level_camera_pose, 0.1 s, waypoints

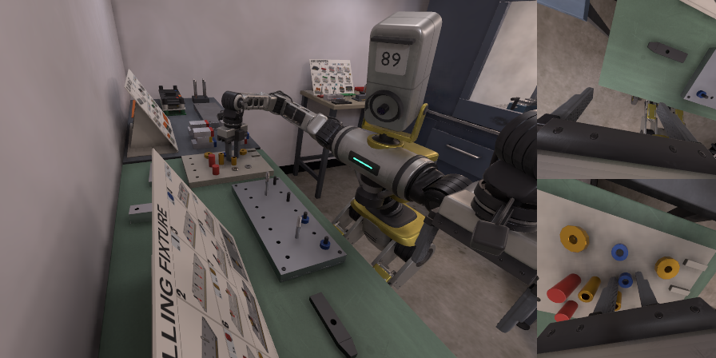R -111 435 912, 0 100 0, 61 0 79, 32. L 284 294 245, 0 100 0, -47 0 88, 110. Base. Camera 449, 3 50 87, 100 -6 0
R472609478500600500561500579032 L571574311500600500453500588110 B500500500

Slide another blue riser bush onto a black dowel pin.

R472609478500600500560500580009
